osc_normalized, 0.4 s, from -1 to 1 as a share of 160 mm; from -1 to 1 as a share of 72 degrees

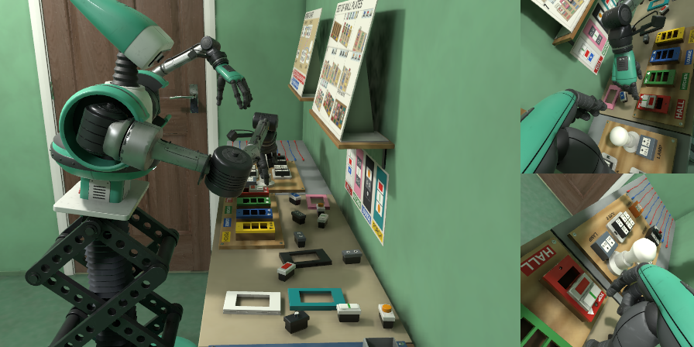R 430 180 93, 15 -3 -99, -14 99 -5, 41, tips 15 8 124, 15 86 125, 6 43 74, -10 40 66, -21 39 60. L 319 369 302, 2 0 -100, -71 70 -1, 96, tips 15 12 123, 21 -106 124, 4 -106 125, -13 -107 122, -28 -104 102. Base. Camera 369 -1270 546, 3 96 -29, 100 -3 0

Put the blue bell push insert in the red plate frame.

[0.459, 0.066, -0.098, 0.108, -0.211, 0.220, 0.15, 0.000, 0.000, 0.000, -0.003, -0.010, 0.000, 0.000, 0.000, 0.000, 0.000, 0.000, 0.000, 0.000, 0.000, 0.000, 0.000, 0.000, 0.000, 0.000, 0.000, 0.000, -1.00, 0.000, 0.000, 0.000, 0.000, 0.000, 0.000, 0.000, 0.000, 0.000, 0.000, 0.000, 0.000, 0.000, 0.000, 0.000, 0.000, 0.000, 0.000]
